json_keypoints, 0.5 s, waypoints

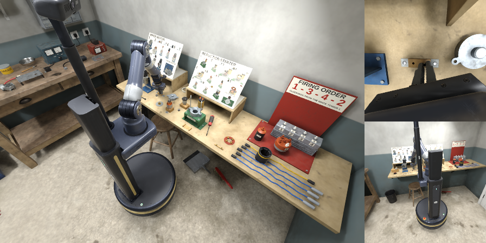R 513 216 844, 20 5 -98, 27 -96 0, 8. Base. Camera -321 -719 1771, 53 44 -73, 63 -77 0
{"arm": {"points": [489.5, 209.4, 961.5, 509.4, 229.2, 844.0, 516.8, 202.2, 844.0]}, "base": [0.0, 0.0, 0.000]}

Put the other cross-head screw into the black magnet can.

{"arm": {"points": [489.6, 209.7, 988.8, 510.6, 225.8, 871.4, 516.0, 206.5, 871.4]}, "base": [0.0, -0.1, 0.000]}
